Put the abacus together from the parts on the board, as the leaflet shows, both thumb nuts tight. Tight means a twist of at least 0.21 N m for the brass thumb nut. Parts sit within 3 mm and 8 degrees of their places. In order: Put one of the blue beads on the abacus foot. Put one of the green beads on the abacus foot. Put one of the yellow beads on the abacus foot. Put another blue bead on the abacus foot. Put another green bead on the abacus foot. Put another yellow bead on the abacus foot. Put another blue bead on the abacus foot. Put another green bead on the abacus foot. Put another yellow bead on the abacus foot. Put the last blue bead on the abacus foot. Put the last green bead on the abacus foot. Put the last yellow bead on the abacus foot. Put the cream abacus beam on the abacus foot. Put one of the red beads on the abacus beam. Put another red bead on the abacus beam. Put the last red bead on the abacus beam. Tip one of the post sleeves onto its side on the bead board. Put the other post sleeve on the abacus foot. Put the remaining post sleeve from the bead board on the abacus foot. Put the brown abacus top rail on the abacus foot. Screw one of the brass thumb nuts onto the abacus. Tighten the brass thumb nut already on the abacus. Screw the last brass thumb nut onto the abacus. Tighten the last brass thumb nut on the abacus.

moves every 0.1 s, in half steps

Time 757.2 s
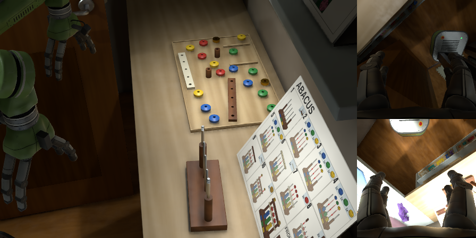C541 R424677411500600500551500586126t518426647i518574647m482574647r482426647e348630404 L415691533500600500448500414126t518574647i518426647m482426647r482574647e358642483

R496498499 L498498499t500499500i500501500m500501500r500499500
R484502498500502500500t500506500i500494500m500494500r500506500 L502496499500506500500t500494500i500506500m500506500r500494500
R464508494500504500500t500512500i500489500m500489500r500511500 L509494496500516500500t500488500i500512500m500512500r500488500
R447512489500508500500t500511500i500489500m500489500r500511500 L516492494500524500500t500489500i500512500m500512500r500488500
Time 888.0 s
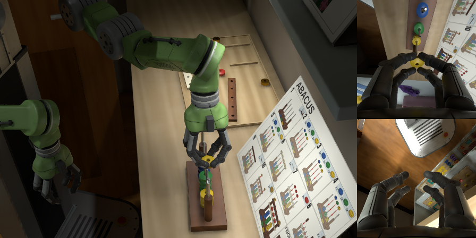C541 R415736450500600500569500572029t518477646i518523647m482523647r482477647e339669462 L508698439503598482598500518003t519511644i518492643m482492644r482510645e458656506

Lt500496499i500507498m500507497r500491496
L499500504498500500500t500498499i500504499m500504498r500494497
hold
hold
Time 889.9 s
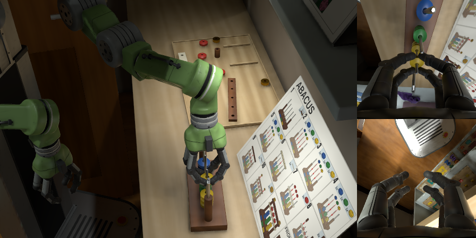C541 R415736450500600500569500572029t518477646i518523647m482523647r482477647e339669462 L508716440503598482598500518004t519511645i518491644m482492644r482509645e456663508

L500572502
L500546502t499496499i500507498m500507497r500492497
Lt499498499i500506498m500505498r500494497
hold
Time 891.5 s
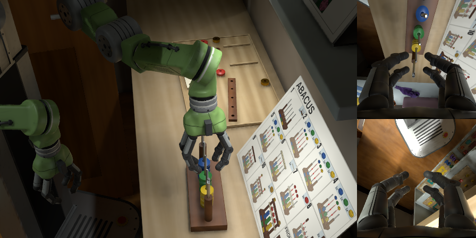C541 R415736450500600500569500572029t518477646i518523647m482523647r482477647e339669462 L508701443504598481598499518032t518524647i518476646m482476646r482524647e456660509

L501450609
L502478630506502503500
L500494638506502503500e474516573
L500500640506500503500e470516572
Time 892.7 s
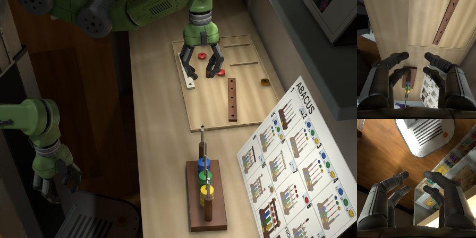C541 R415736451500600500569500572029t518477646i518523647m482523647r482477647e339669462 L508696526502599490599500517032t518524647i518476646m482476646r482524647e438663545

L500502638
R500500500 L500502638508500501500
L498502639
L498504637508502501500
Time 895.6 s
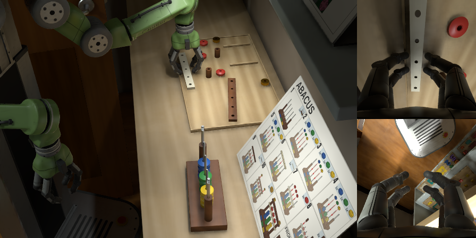C541 R415736451500600500569500572029t518477646i518523647m482523647r482477647e339669462 L497740588500600500599500515031t518524647i518477646m482476646r482524647e429684553

L512500500
L512500502
L508500501
hold
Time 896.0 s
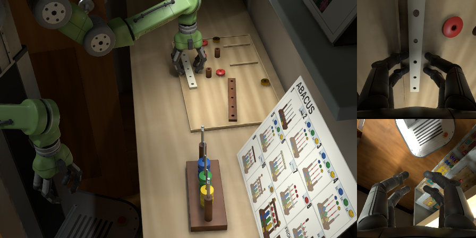C541 R415736451500600500569500572029t518477646i518523647m482523647r482477647e339669462 L499740589500600500599500515031t518524647i518476646m482476646r482524647e431684554

L500506498
L498510500
L498508500
hold
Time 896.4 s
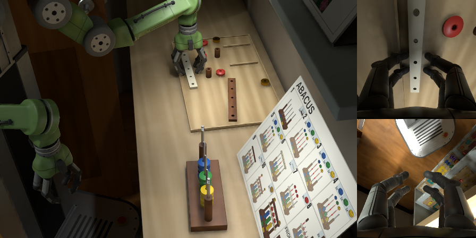C541 R415736451500600500569500572029t518477646i518523647m482523647r482477647e339669462 L499741589501600500599499515031t518524647i518477646m482477646r482524646e431684554

Li500500501m500500501
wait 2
L498508500500500502500t500495500i500504500m500504500r500495500
Li500504500m500504500
L500510500t500495500i500505500m500505500
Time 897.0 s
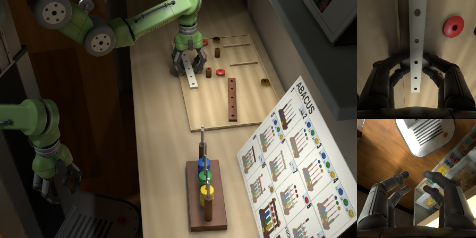C541 R415736451500600500569500572029t518477646i518523647m482523647r482477647e339669462 L499741589500600500599500516025t518520647i518479646m482479646r482521646e431684554

Lt500497500i500505500m500504500r500495500
Lt500497499i500503499m500503499r500497499
L498506498t500495498i500506498m500506498r500495498
L502482490
L506454477500502500500
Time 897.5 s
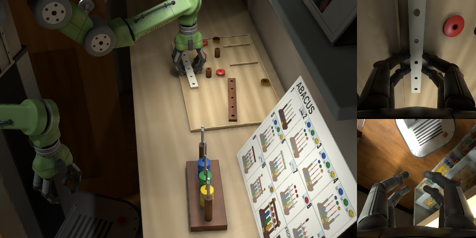C541 R415736451500600500569500572029t518477646i518523647m482523647r482477647e339669462 L499740588500600500599500515023t518518646i518480646m482480646r482519646e431684554

L515430444
L520424412500502500500
L525424393500504500500
L528428387498504502500
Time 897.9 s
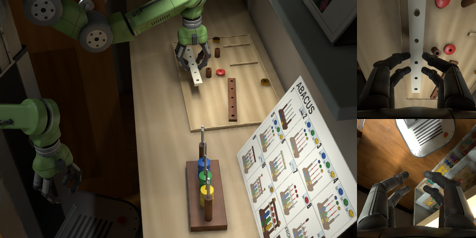C541 R415736451500600500569500572029t518477646i518523647m482523647r482477647e339669462 L503725573500600501599499513023t518518646i518480646m482480646r482519646e431678551

L528430387
L528430387498502502500
L524434384498504500500
L521440380498504500500
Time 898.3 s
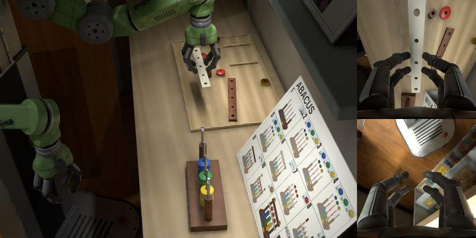C541 R415736451500600500569500572029t518477646i518523647m482523647r482477647e339669462 L509711549500600501599500511023t518518646i518480646m482480646r482519646e435670549

L518446375
L514452371498502502500
L509460370498504500500e534470465
L505468367498504500500e535480461
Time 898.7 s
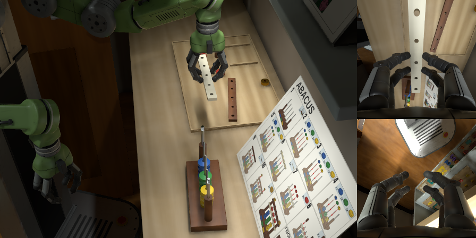C541 R415736451500600500569500572029t518477646i518523647m482523647r482477647e339669462 L512701523500600501600500509023t518518646i518480646m482480646r482519646e442661543

L499476366498504500500e533482457
L495484366e532480450
L491492365498502500500e529484446
L489496365498504500500e528486442
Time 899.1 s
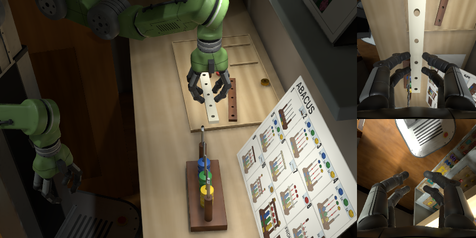C541 R415736451500600500569500572029t518477646i518523647m482523647r482477647e339668462 L512698495500600501600500507023t518518646i518480646m482480646r482519646e448658532

L487496364
L487496364496504499500
L487498366
L486500372
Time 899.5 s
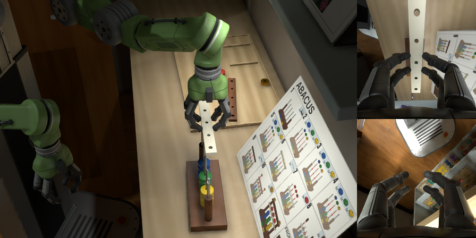C541 R415736450500600500569500572029t518477646i518523647m482523647r482477647e339669462 L509698467499600501600501504023t518518646i518480646m482480646r482519646e455653518

L488502395498502498500
L492506424
L496504461
L498500489496500499500
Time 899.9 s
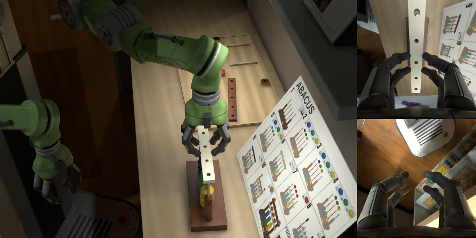C541 R415736450500600500569500572029t518477646i518523647m482523647r482477647e339669462 L508699450500600501600500504023t518518646i518480646m482480646r482519646e458650507

hold
hold
hold
hold
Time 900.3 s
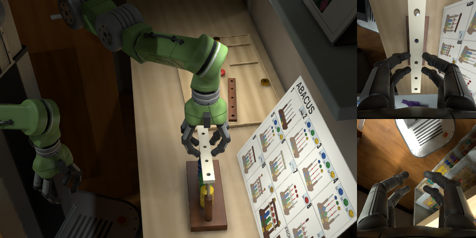C541 R415736450500600500569500572029t518477646i518523647m482523647r482477647e339669462 L508699451500600500600500504023t518518646i518480646m482480646r482519646e458651507

hold
hold
hold
L499498504
hold
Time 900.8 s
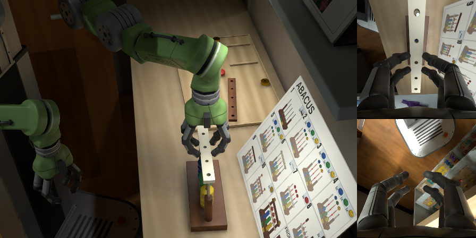C541 R415736450500600500569500572029t518477646i518523647m482523647r482477647e339669462 L508699450500600500600500504023t518518646i518480646m482480646r482519646e458651507

L499498504
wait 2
L498498502t500495499i500508498m500507498r500495499
L498500502t500491497i500514495m500514495r500488496
L498504500500502500500t500487495i500519493m500518493r500483494
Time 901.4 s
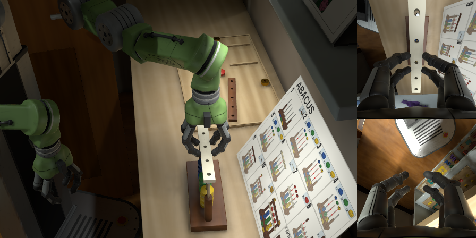C541 R415736450500600500569500572029t518477646i518523647m482523647r482477647e339669462 L508699451500600500600500504022t518518646i518481646m482481646r482519646e458651507

L498508500
L498508502
L498510502
L500510502
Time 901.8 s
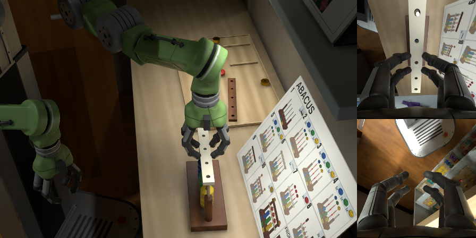C541 R415736450500600500569500572029t518477646i518523647m482523647r482477647e339669462 L508701450500600500600500503021t518518646i518481646m482482646r482518646e457652507

L500510502
L500508502
L497508504
L497510504
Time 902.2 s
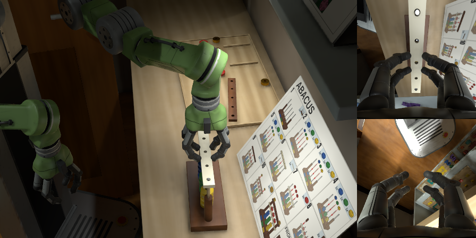C541 R415736450500600500569500572029t518477646i518523647m482523647r482477647e339669462 L508703450500600500600500503021t518518646i518481646m482482646r482518646e457653507

L498510502
L500510502
hold
hold
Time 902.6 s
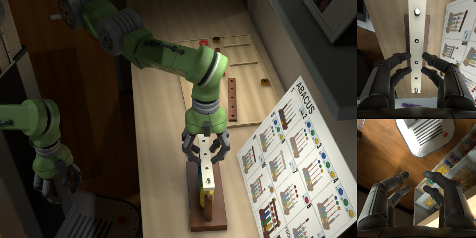C541 R415736450500600500569500572029t518477646i518523647m482523647r482477647e339669462 L508706450500600500600500503021t518518646i518481646m482482646r482518646e457654508

L498498502
hold
L498500502
L500514502
L500530502
L498540502
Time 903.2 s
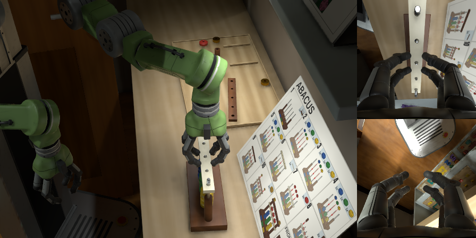C541 R415736450500600500569500572029t518477646i518523647m482523647r482477647e339669462 L508709450500600500600500503021t518518646i518481646m482482646r482518646e457656508

L498538502
L497532504
L499522504
L500510502
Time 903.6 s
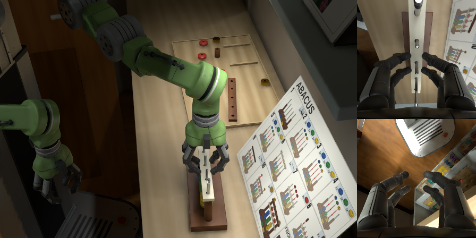C541 R415736450500600500569500572029t518477646i518523647m482523647r482477647e339669462 L508716450500600500600500503021t518518646i518481646m482482646r482518646e457659508

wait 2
Lt500490496i500514495m500513496r500488496
L498496502t500497499i500505499m500504499r500496499
Lt500501500i500499500m500499500r500501500
Lt500501500i500499500m500499500r500501500
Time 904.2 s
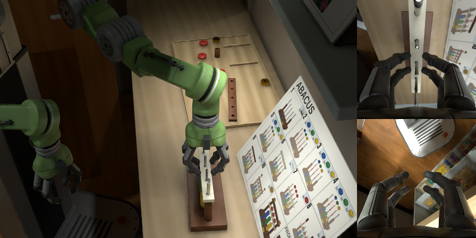C541 R415736450500600500569500572029t518477646i518523647m482523647r482477647e339669462 L508716450500600500600500503024t518519646i518480646m482480646r482520646e457659508

Lt500502500i500498500m500498500r500502500
L500494502t500502500i500498500m500498500r500502500
L500470502t500504500i500496500m500496500r500504500
L499442506t500504500i500497500m500497500
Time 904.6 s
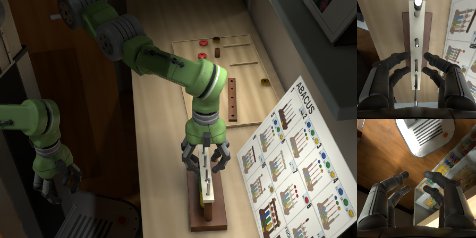C541 R415736450500600500569500572029t518477646i518523647m482523647r482477647e339669462 L508712450500600500600500503030t518523646i518477646m482477646r482523646e457658508

L499412520500498498500
L499404544500492500500t500502500i500499500m500498500r500502500
L501432583500484500500i500499500
L504474618502480500500
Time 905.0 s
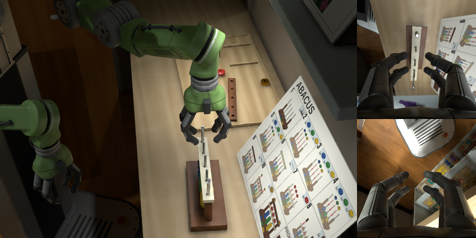C541 R415736450500600500569500572029t518477646i518523647m482523647r482477647e339669462 L508697462501600499599499510034t518525647i518475646m482475646r482525646e455652514

L503502636502478502500
L502514638502476502500e467524578
L503522636502476502500e466532572
Re500504498 L503528634502476502500e468540564
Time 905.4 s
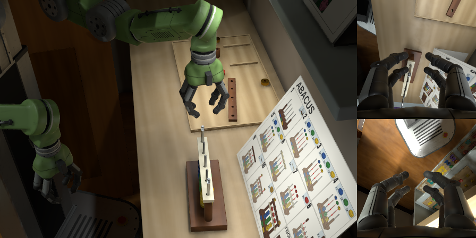C541 R415736451500600500569500572029t518477646i518523647m482523647r482477647e339669462 L509700490501600499596499526035t518526647i518475646m482475646r482525646e447657530

L503530634502476502500e467534557
Re500498498 L503532634502476500500e465530553
L503532634502476500500
L503530634502476500500
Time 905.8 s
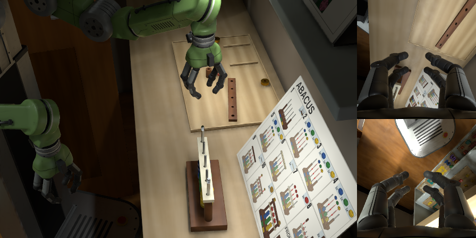C541 R415736451500600500569500572029t518477646i518523647m482523647r482477647e339669462 L509706517501600499591500542035t518526647i518475646m482475646r482525646e440664541

L503532634504476501500
L503532634504476501500
L503532634502476500500
L503532634502476500500
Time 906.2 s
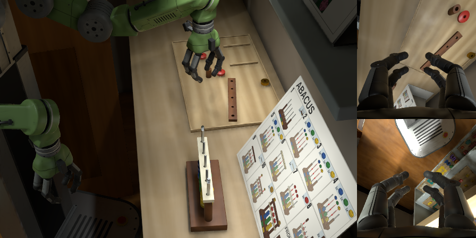C541 R415736451500600500569500572029t518477646i518523647m482523647r482477647e339669462 L510712544500600499582500557035t518526647i518475646m482475646r482525646e436668547

L501532634502476500500
L503530632502476500500
L503530634502476500500
L503532634502476500500
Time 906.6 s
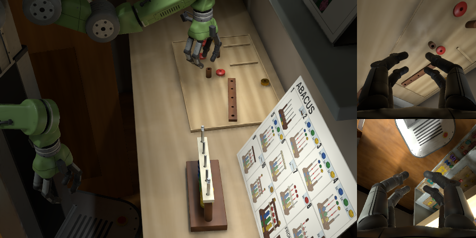C541 R415736451500600500569500572029t518477646i518523647m482523647r482477647e339669462 L511718572500600499571501570035t518526647i518475646m482475646r482525646e437671552

L503532634502476498500
L503530632504476499500
L502532630504476499500
L503534624502478498500
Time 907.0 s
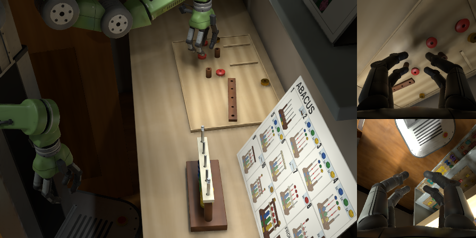C541 R415736451500600500569500572029t518477646i518523647m482523647r482477647e339669462 L511725598500600499559501581035t518526647i518475646m482475646r482525646e444673561

L502544591502484498500
L499550555504490501500
L499538522
L499514506502498498500
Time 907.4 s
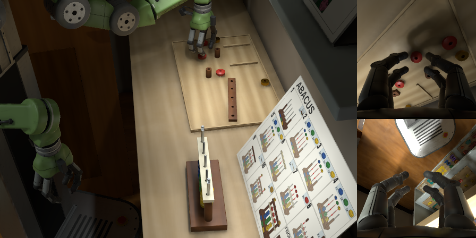C541 R415736451500600500569500572029t518477646i518523647m482523647r482477647e339669462 L512733609499600499554501584035t518526647i518475646m482475646r482525646e448675566

hold
hold
hold
L498500500
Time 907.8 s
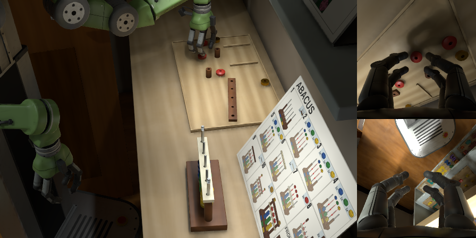C541 R415736451500600500569500572029t518477646i518523647m482523647r482477647e339669462 L512733609500600500553500585035t518526647i518475646m482475646r482525646e448676566

L498502500t500497500i500502500m500502500r500498500
L498514500t500492500i500508500m500508500r500492500
L498528498t500488500i500511500m500511500r500489500
L498536498t500493500i500511500m500511500r500489500
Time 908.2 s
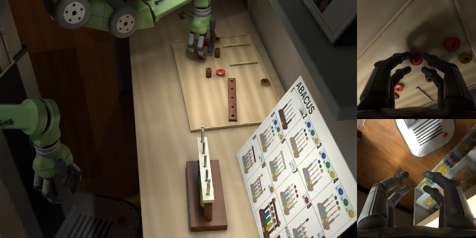C541 R415736451500600500569500572029t518477646i518523647m482523647r482477647e339669462 L511737609500600500553500585017t518516647i518483647m482482646r482518646e447677566

L500532498t500497499i500505499m500505499r500495499
L498520500t500498500i500501500m500501500r500499500
Li500502500m500502500r500498500
Lt500495498i500509497m500508497r500492497
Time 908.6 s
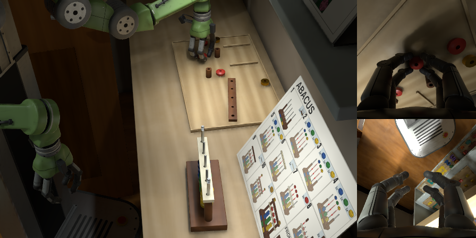C541 R415736451500600500569500572029t518477646i518523647m482523647r482477647e339669462 L512740609500600500553500585013t518514647i518486646m482486646r482514646e447678566

L498502498t500491496i500515494m500515494r500485494
Lt500489495i500516493m500516493r500484493
L498496498m500513494r500486494
L498472488500502500500
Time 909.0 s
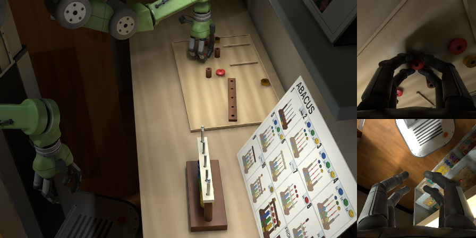C541 R415736451500600500569500572029t518477646i518523647m482523647r482477647e339669462 L511740608500600500553500585004t519510644i518490645m482491644r482511645e447678566

L499448469500506500500
L497440431500514500500
L495444394500520500500
L496448374500522500500
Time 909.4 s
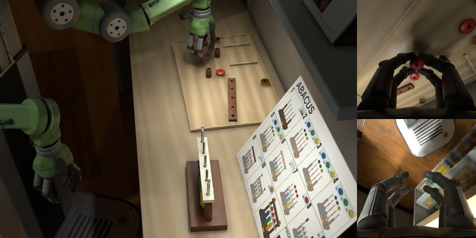C541 R415736451500600500569500572029t518477646i518523647m482523647r482477647e339669462 L511729593501600501562499579004t519510645i518490645m482490644r482511645e443676560

L496450370500522502500
L495452368498522502500
L494452370498522502500
L496452370498522502500
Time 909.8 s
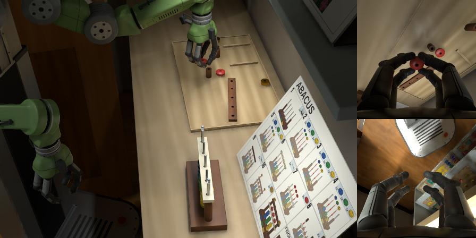C541 R415736451500600500569500572029t518477646i518523647m482523647r482477647e339669462 L510719566501600502573498568004t519510645i518490645m482490644r482511645e436673552

L496452370498524502500
L495452368498524502500
L494452370498522502500e505474481
L495454368496522501500e516478478
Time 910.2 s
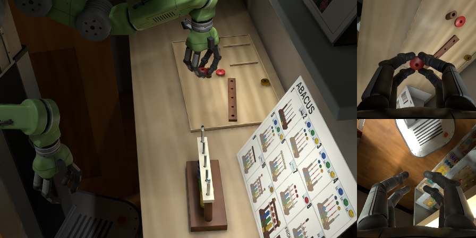C541 R415736451500600500569500572029t518477646i518523647m482523647r482477647e339669462 L509709539501600502583499555004t519510645i518490645m482490644r482511645e435667547

L497456368496522501500e524482474
L497462366498522502500
L495464364498524500500
L493468363498524500500
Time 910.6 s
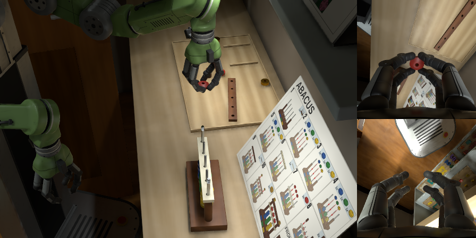C541 R415736451500600500569500572029t518477646i518523647m482523647r482477647e339669462 L509701512501600501591499541004t519510645i518490645m482490644r482511645e440663541

L495474364498522502500
L496480362498522502500
L494484361498522500500
L494488361498522500500
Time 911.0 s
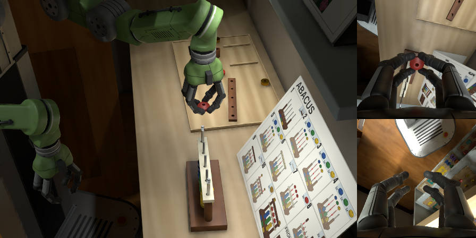C541 R415736450500600500569500572029t518477646i518523647m482523647r482477647e339669462 L508698483500600502596500526004t519510645i518490645m482490644r482511645e448657529

L495492368496522499500
L495500392496514499500
L496506422
L496504459498502498500
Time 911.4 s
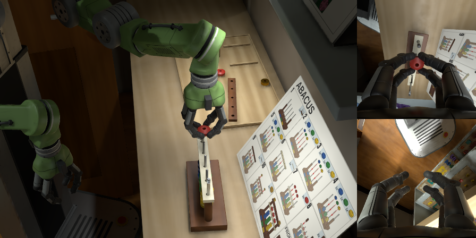C541 R415736450500600500569500572029t518477646i518523647m482523647r482477647e339669462 L507698463499600501598500518004t519510645i518490645m482490644r482511645e454654516

hold
L498498500
hold
L500500502498500500500
